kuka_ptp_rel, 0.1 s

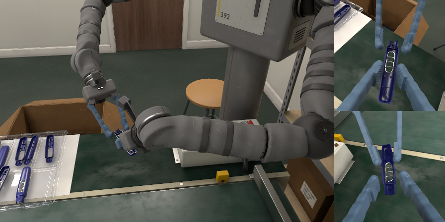R joints 70 55 -100 101 -61 34 -78, 506 -115 92, 14 79 -60, 98 -18 -1, 38. L joints 51 24 -63 84 -110 77 -78, 518 -54 92, -13 -71 -69, -98 17 0, 24. Camera 866 485 657, -56 -59 -58, -73 69 1

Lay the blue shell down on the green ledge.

R: PTP_REL {A1 -0.04, A2 0.00, A3 0.05, A4 -0.07, A5 0.00, A6 0.06, A7 -0.06}
R: GRIP(19.6)
L: GRIP(21.9)
